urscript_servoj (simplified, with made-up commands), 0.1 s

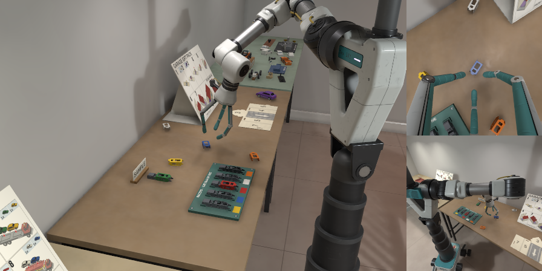R joints 46 107 -74 127 -119 57 35, 289 -504 82, 20 -24 -95, -98 -4 -20, 51, tips 0 -32 199, 27 16 200, -28 16 200. Torso joints 387. Base. Camera 641 972 746, -19 -89 -41, -98 19 3
servoj([0.7964, 1.8686, -1.2934, 2.2245, -2.0734, 0.9958, 0.6024])
rq_move(181)
set_thumb([0.000, -0.032, 0.199])
set_index([0.027, 0.016, 0.200])
set_middle([-0.028, 0.016, 0.200])
set_torso([0.387])
set_base([0.000, 0.000, 0.0000])

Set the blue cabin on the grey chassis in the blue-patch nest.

servoj([0.7877, 1.8737, -1.3219, 2.1805, -2.0941, 0.9551, 0.6511])
rq_move(182)
set_index([0.028, 0.016, 0.200])
set_middle([-0.027, 0.016, 0.199])
